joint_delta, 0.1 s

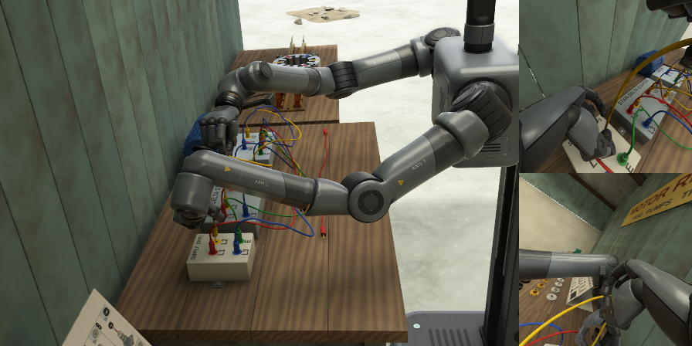R joints 78 10 -41 65 93 -44 -22, 623 270 270, 0 60 -80, 25 78 58, 0, tips 17 40 107, 24 49 108, 6 45 63, -14 43 56. L joints 52 30 10 57 64 -101 -5, 667 276 125, -39 -52 -76, -88 45 14, 11, tips 18 -27 107, 26 -65 108, 6 -44 75, -13 -40 66. Torso joints 595. Base. Camera 361 1353 814, 15 -87 -47, -99 -12 -10

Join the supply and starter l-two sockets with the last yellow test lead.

R498503502502502497498500t501508496i499493495m500500500r500500500 L491496499499498508492496t500496499i500504498m500500500r500500499 B500500500
